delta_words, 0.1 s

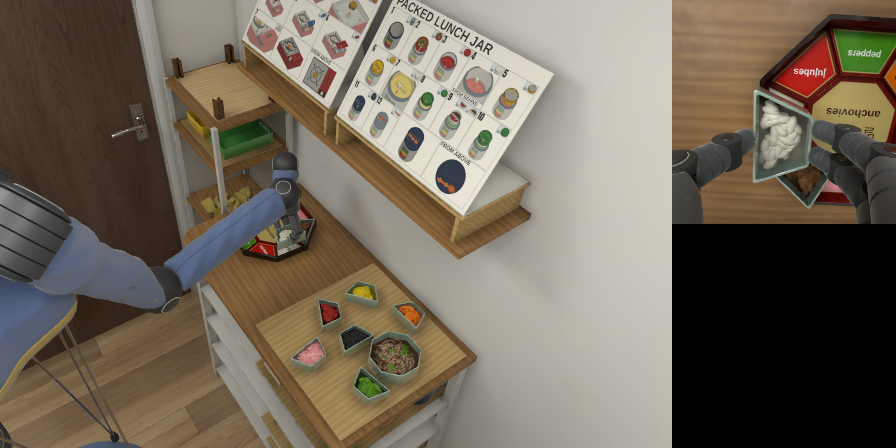R -102 1278 1308, 1 100 1, -53 0 85, 54, tips 0 -40 177, 15 36 178, -15 36 178. Base. Camera 1369, 3 69 72, 100 -4 0

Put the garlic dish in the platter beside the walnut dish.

R left 1 down 4 away 1 tipaway 0 close 15t500514497i500489498m500489498 B500500500
